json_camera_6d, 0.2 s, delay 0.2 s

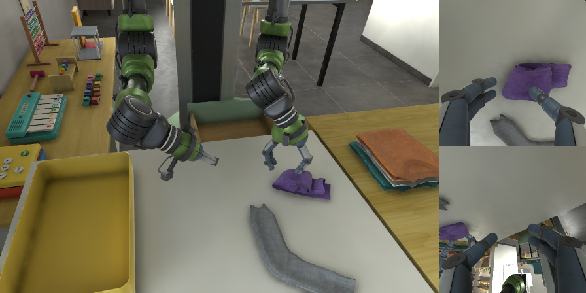R -50 27 790, 28 24 93, -88 -33 35, 51, tips 0 -34 146, 12 33 147, -12 33 147. L 180 55 848, 3 79 62, 90 24 -36, 53, tips 0 36 146, 12 -35 146, -12 -35 147. Base. Camera 1416, 4 -77 -64
{"right": {"position": [-0.050, 0.027, 0.790], "rotation": [-0.394, 0.912, -0.116, -0.876, -0.335, 0.348], "gripper": 0.051, "thumb": [0.000, -0.034, 0.146], "index": [0.012, 0.033, 0.147], "middle": [-0.012, 0.033, 0.147]}, "left": {"position": [0.180, 0.055, 0.848], "rotation": [0.430, -0.567, 0.703, 0.902, 0.244, -0.356], "gripper": 0.053, "thumb": [0.000, 0.036, 0.146], "index": [0.012, -0.035, 0.146], "middle": [-0.012, -0.035, 0.147]}, "base": [0.000, 0.000, 0.000]}

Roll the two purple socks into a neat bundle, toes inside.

{"right": {"position": [-0.050, 0.026, 0.790], "rotation": [-0.394, 0.912, -0.116, -0.876, -0.335, 0.347], "gripper": 0.051, "thumb": [0.000, -0.034, 0.146], "index": [0.012, 0.033, 0.147], "middle": [-0.012, 0.033, 0.147]}, "left": {"position": [0.186, 0.085, 0.870], "rotation": [0.522, -0.533, 0.666, 0.849, 0.245, -0.469], "gripper": 0.045, "thumb": [0.000, 0.033, 0.146], "index": [0.012, -0.032, 0.146], "middle": [-0.012, -0.032, 0.147]}, "base": [0.000, 0.000, 0.000]}
